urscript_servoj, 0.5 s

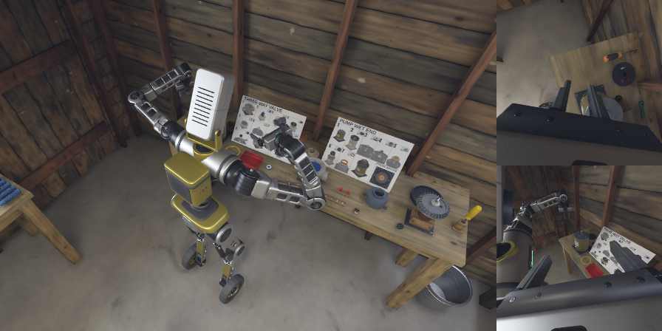R joints 58 48 20 139 -58 88 11, 237 -156 531, 34 89 -29, 94 -30 19, 110. L joints 122 87 -105 103 -107 103 82, 378 532 314, 12 35 -93, 95 -32 0, 32. Torso joints 463. Base. Camera -539 -687 1352, 52 41 -75, 64 -77 2
servoj([1.0124, 0.8464, 0.3430, 2.4287, -1.0162, 1.5331, 0.1886]) # right
rq_move(0) # right
servoj([2.1219, 1.5227, -1.8401, 1.8048, -1.8742, 1.8041, 1.4387]) # left
rq_move(181) # left
set_torso([0.463])
set_base([0.000, 0.000, 0.0000])

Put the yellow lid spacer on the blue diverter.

servoj([1.0116, 0.8468, 0.3453, 2.4292, -1.0159, 1.5337, 0.1891]) # right
servoj([2.1203, 1.5183, -1.8408, 1.8035, -1.8740, 1.8043, 1.4421]) # left
set_base([0.000, 0.000, 0.2492])
